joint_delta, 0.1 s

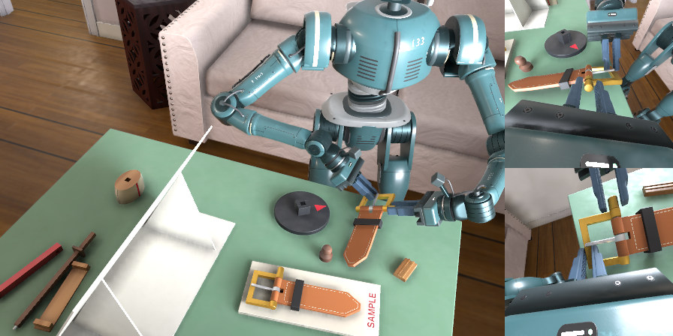R joints 35 53 -65 126 -128 35 1, 386 -45 30, 35 75 -56, 90 -43 0, 12. L joints 53 20 -51 69 -70 85 -96, 469 -1 63, -38 -79 -48, -81 54 -24, 24. Torso joints 432. Base. Camera 1333 -335 979, -74 -4 -67, -5 100 0

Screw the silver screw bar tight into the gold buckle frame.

R499501501501498498500488 L509509477502520484763500 B500500500
